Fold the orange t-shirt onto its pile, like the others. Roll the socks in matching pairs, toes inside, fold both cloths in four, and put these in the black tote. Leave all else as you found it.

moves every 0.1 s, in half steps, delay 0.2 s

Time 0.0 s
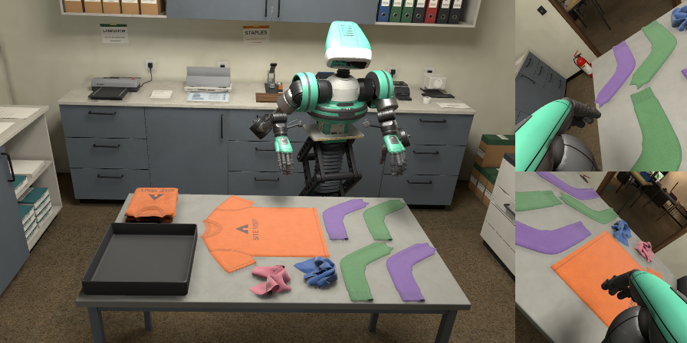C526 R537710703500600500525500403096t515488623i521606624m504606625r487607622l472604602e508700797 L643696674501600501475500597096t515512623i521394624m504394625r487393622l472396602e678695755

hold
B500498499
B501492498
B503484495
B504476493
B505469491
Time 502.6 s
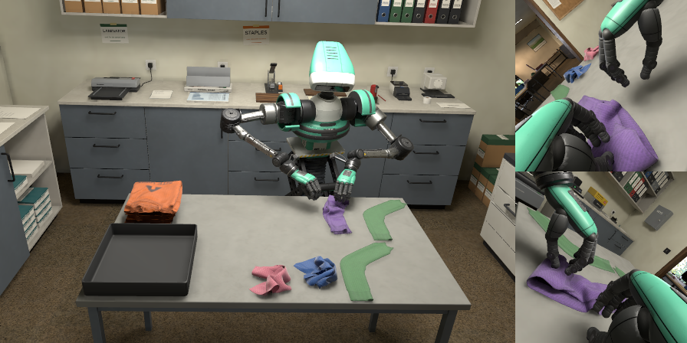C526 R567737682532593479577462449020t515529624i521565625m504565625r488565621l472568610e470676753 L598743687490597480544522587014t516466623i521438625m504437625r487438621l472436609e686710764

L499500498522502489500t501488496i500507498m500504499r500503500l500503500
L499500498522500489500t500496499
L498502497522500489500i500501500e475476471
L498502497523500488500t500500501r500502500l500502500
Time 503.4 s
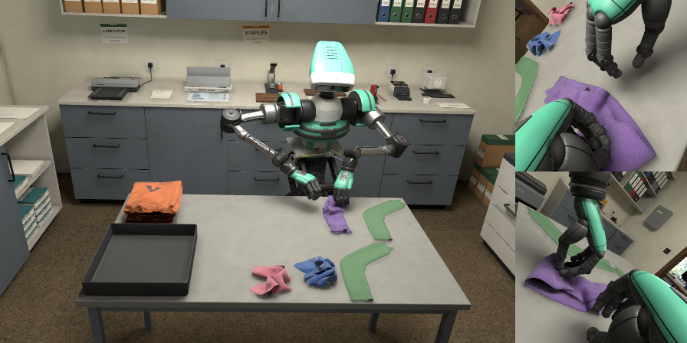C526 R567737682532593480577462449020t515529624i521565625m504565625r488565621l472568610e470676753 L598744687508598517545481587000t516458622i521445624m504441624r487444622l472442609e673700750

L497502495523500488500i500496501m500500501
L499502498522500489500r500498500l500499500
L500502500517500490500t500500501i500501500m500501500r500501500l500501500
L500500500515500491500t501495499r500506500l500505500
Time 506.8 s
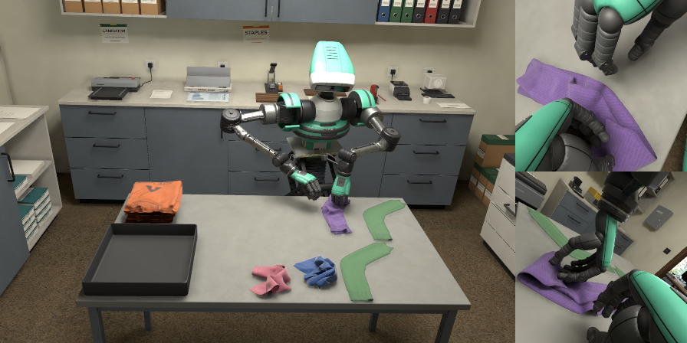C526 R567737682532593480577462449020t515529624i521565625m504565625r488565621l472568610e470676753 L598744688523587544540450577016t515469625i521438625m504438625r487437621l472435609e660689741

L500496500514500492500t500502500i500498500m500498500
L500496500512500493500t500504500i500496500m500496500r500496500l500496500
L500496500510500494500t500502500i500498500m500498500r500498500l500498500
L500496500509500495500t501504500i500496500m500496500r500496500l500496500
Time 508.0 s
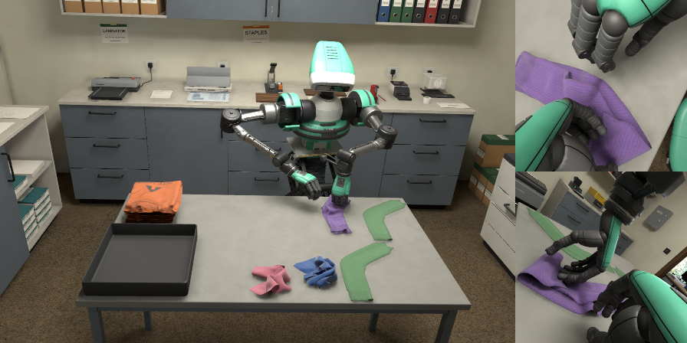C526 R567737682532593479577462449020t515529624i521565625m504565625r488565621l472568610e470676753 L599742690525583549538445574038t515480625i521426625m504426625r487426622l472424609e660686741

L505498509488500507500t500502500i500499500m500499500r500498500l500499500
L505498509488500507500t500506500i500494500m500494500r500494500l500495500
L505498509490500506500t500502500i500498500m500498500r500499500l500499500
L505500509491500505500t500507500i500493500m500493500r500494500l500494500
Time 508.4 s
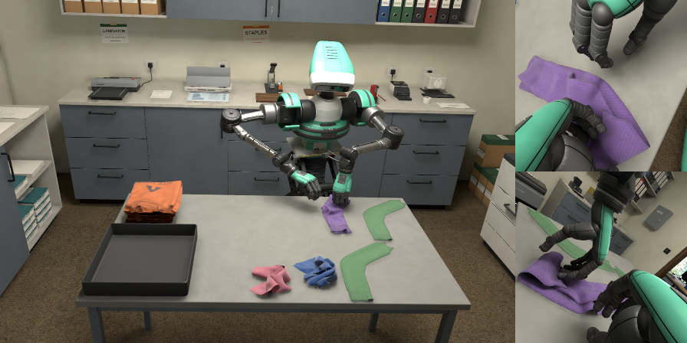C526 R567737682532593480577462449020t515529624i521565625m504565625r488565621l472568610e470676753 L600742691521589540541454579047t515484625i521422625m504422625r487421622l472420609e667687743

L502500508491500505500t500502500i500499500m500499500r500499500l500498500
L502500508490498504500t500506500i500494500m500494500r500494500l500493500
L504498510490500504500t500502500i500498500m500498500r500498500l500498500
L504502507484500508500t500503500i500497500m500497500r500497500l501498500
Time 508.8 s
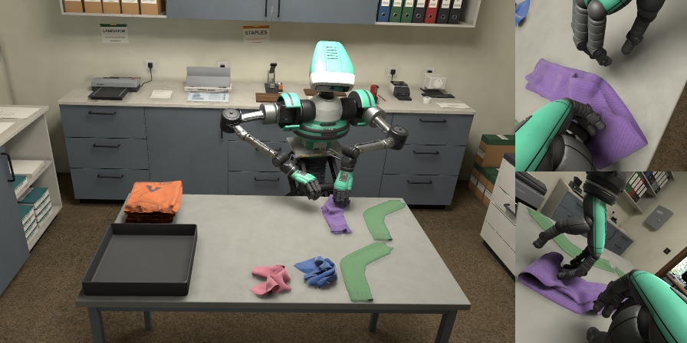C526 R567737682532593480577462449020t515529624i521565625m504565625r488565621l472568610e470676753 L600742693517593534542462582057t515489625i521417625m504417625r487417622l472415609e672689746

L503508505478500511500t501500500i499500500m500500499r501500500
L503510505475500513500i499500500m500500499
L503510505473500514500t500499500i500501500m500501500r500501500l500501500
L503510505472500515500t500497500i500502500r500506500l500506500
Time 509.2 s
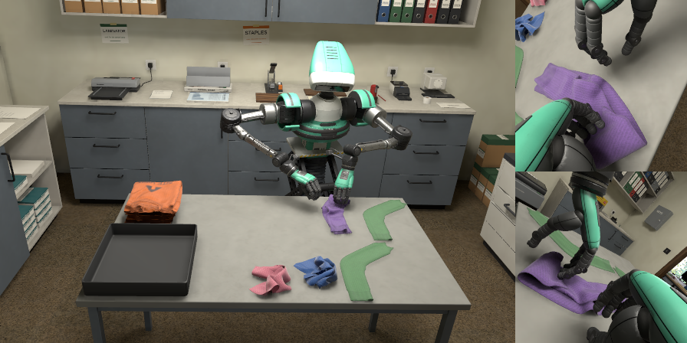C526 R567737682532593480577462449020t515529624i521565625m504565625r488565621l472568610e470676753 L601743693513596523544474586062t515492625i521415625m504415625r487414622l473412609e678690749

L502510508472500515500t500499500i501500500r499500500l500501500
L501510506472500515500r500499500
L503508505473500514500t500501500
L502506503485500509500e520510521
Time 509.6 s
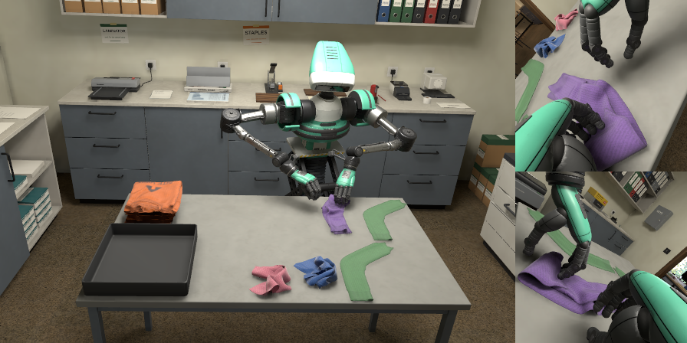C526 R567737682532593480577462449020t515529624i521565625m504565625r488565621l472568610e470676753 L601746694500600500546500589059t515490625i521416625m504415625r487417622l473415610e688696757

L501502502495500503500
hold
hold
hold
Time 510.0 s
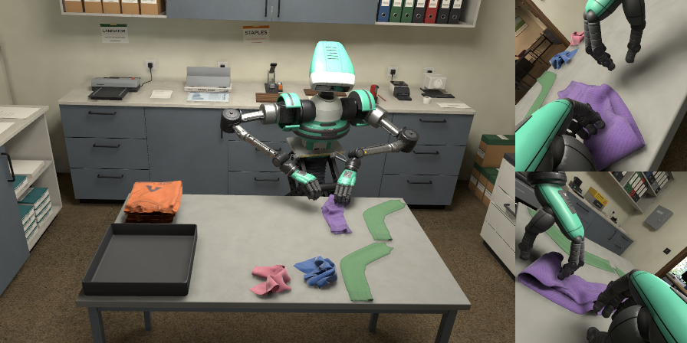C526 R567737682532593480577462449020t515529624i521565625m504565625r488565621l472568610e470676753 L601747694495599490545511588060t515491625i521415625m504416625r488415622l473413609e690698760

hold
L499500498498500501500i500501500r500503500l500503500
L498500497t500494500i500504500m500502500r500506500l500506500
L498500497498500501500t500499500i500502500r500502500l500501500
L497498495498500501500t500496500i500505500m500505500r500504500l500503500
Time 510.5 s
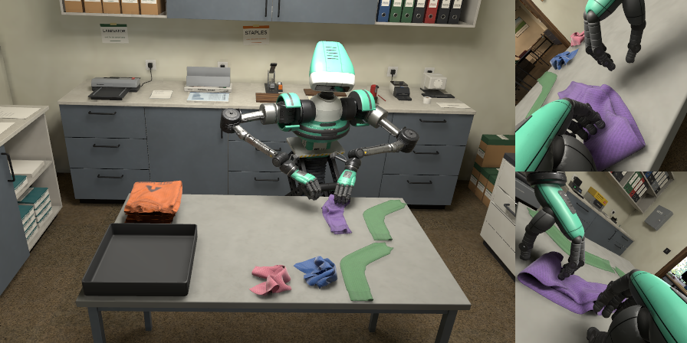C526 R567737682532593479577462449020t515529624i521565625m504565625r488565621l472568610e470676753 L601747693495599490545512588060t515491625i521416625m504416625r488417622l473415610e690698760

L497500495497500502500t500497500i500505500m500505500
L498500497497500502500i500505500m500505500r500505500
L498500497497500502500t500496500i500505500m500505500l500503500
L498498497497500502500t500496500i500505500m500505500r500505500
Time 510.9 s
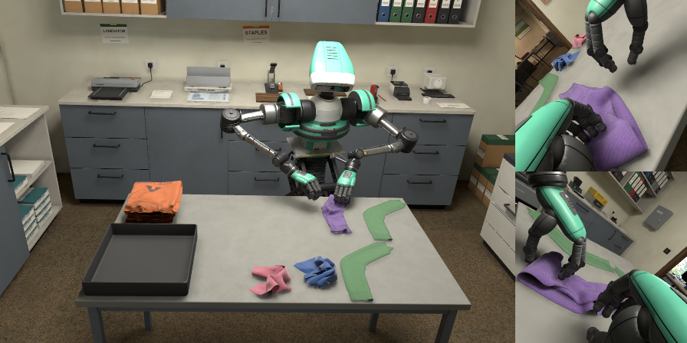C526 R567737682532593480577462449020t515529624i521565625m504565625r488565621l472568610e470676753 L600747692493599488545514588049t515486625i521422625m504422625r488422622l473420610e690698760

L498500497497500502500t500496500i500504500m500505500l500503500
L498500497497500502500t500495500i500505500m500505500r500505500l500503500
L497498495t500495500m500504500
L497498495t500495500i500505500m500505500r500505500l500503500
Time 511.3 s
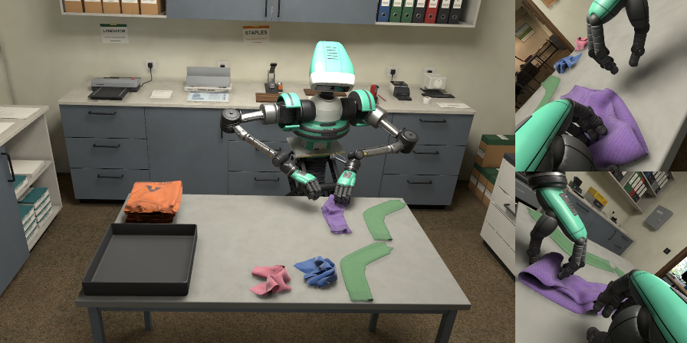C526 R567737682532593480577462449020t515529624i521565625m504565625r488565621l472568610e470676753 L600747691492599486545516588040t515482625i521427625m504427625r488427622l473422610e690699760

L496498493t500495500i500504500m500504500l500503500
L496498493t500492498i500504499m500502499r500506500l500506500
L499498494t501480494i499510497m500505498r500506500l500510500
L499498494t502471490i499515496m500508498
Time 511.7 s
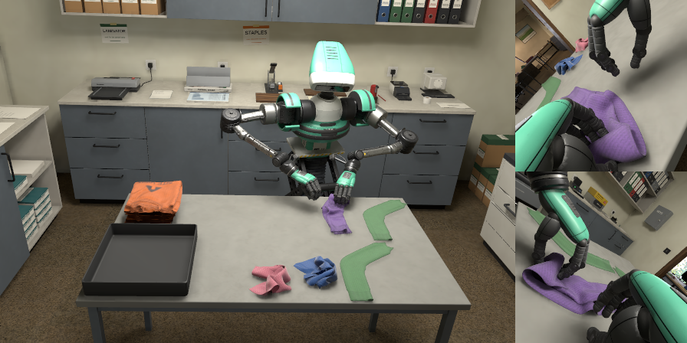C526 R567737682532593480577462449020t515529624i521565625m504565625r488565621l472568610e470676753 L599746690492599485545517588027t515475625i521433625m504433625r488433622l473427610e689699760

L497498495505500497500t503475490i499513496m500507498
L497496495512500493500t502483493i500511497m500506499r500503500l500503500
L497496495516500492500t502483493i500512496m500506498r500503500l500503500
L497494495518500491500r500503500l500503500
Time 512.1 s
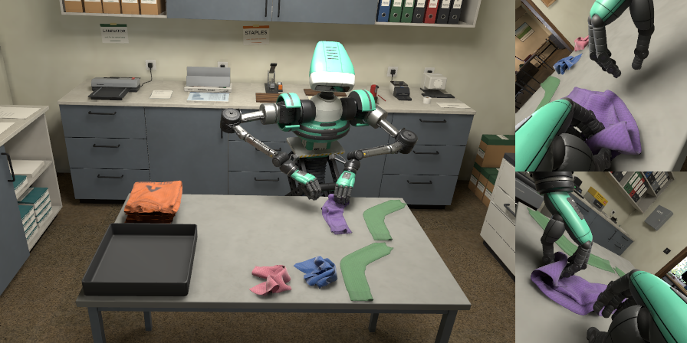C526 R567737682532593479577462449020t515529624i521565625m504565625r488565621l472568610e470676753 L598746689493599488545514588006t516459620i520439624m504437624r488437622l473435610e688699759

L497496495520500490500t502481492i499513496m500507498r500504500l500504500
L498496492520500487500
L496496493520500487500
L497496495522500489500t502482493r500502500l500502500
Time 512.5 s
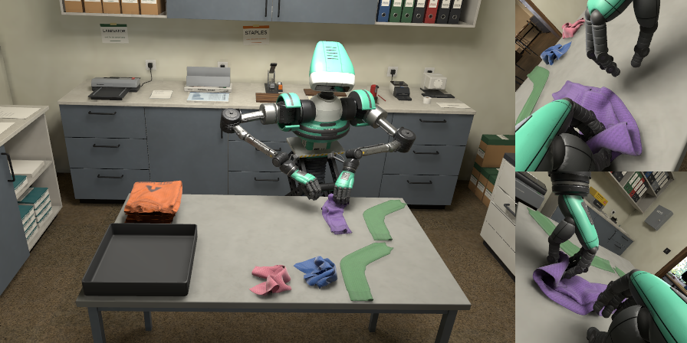C526 R567737682532593479577462449020t515529624i521565625m504565625r488565621l472568610e470676753 L598745688502600503546496589005t516460621i521440624m504439624r488442622l473440610e682694752

L497496495523500488500t502484493i500512496r500502500
L496496493523500488500t502485494i500511497m501506499
L496498493523500488500t501487495m501505499r500502499
L496498493523500488500t501488495i500510497l500501500
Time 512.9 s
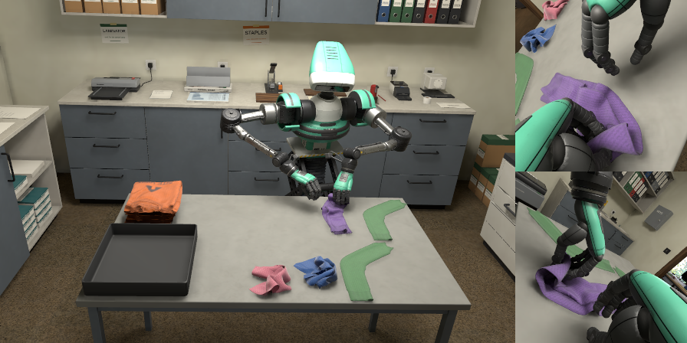C526 R567737682532593479577462449020t515529624i521565625m504565625r488565621l472568610e470676753 L598745687509598518545480587005t516460622i521440624m504440624r488443622l473442610e676692748

L497498495525500487500t501488496r500502500
L497498495525500487500t500490497i499508498m500504499l500501500
L498498492525500487500t500491497i499507498
L498500492525500487500t500492498i499506499l500501500
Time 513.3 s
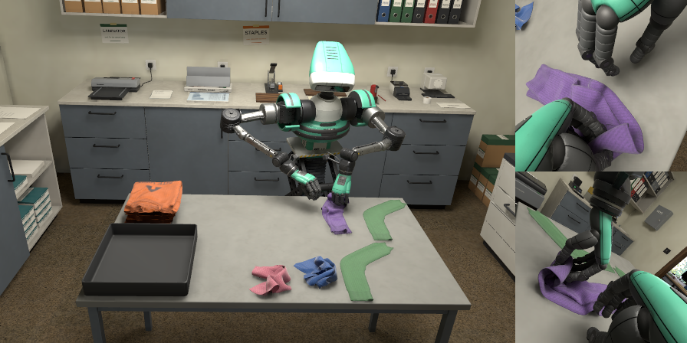C526 R567737682532593479577462449020t515529624i521565625m504565625r488565621l472568610e470676753 L597744687518592536542460582006t516462623i521441625m505441624r488445622l473443610e667689743

L497500495523500488500t500494499i500504499m500502500r500501499
L497500495522500486500t500495499
L497500495522502486500t500497499i500502499m500501500r500499500l500499500
L497500495522502489500t499500500i500500499m500499500r500496500l500496500
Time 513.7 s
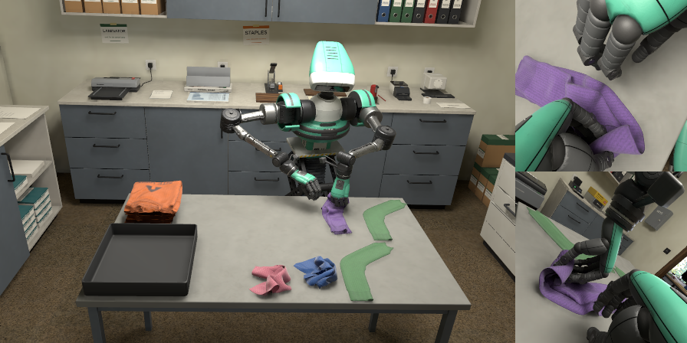C526 R567737682532593480577462449020t515529624i521565625m504565625r488565621l472568610e470676753 L597744686526582552537442573007t516464624i521442625m504442625r488446622l472444610e654687740

L498500497513500494500t499502500i500499500r500495500l500495500
Lr500496500l500495500
Lm500499500
L503498501499500498500t499500500r500499500
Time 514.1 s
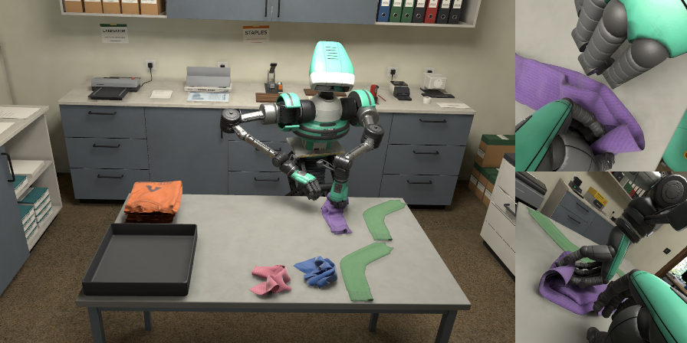C526 R567737682532593480577462449020t515529624i521565625m504565625r488565621l472568610e470676753 L597744686531573561534431564011t516466624i521440625m504441625r488442622l472440610e640685739

hold
Lt499499500
hold
Li500499500r500499500
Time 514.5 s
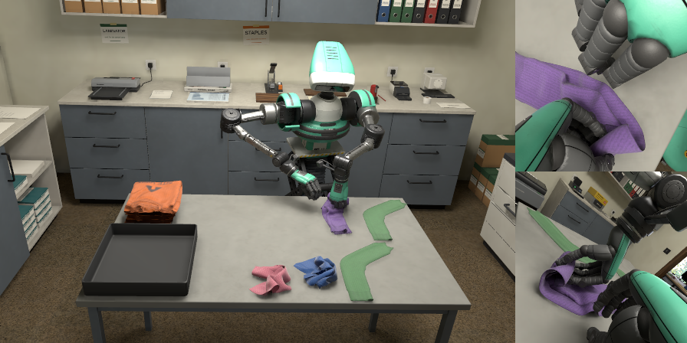C526 R567737682532593480577462449020t515529624i521565625m504565625r488565621l472568610e470676753 L597743686532573561533431565012t515467625i521440625m504440625r487440622l472438610e640685739

L498498497498500501500
L496498493497500502500t500500499i500499500m500499500r500499500l500499500
L495498491495500503500
L496496493495500503500t500501500i500499500r500499500l500498500
L496496493497500502500t500501500
